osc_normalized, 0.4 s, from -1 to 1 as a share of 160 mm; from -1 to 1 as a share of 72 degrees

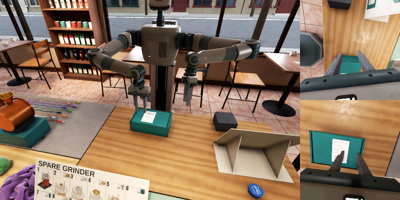R 605 14 135, 1 3 -100, 3 -100 -3, 44. L 532 289 201, 21 1 -98, 92 33 20, 57. Base. Camera 1369 303 756, -80 -24 -56, -28 96 -1

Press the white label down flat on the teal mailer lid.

[-0.228, -0.472, 0.289, 0.048, 0.000, 0.000, 0.14, 0.001, 0.003, 0.000, 0.000, 0.000, 0.000, 0.10, 0.000, 0.000, 0.000]
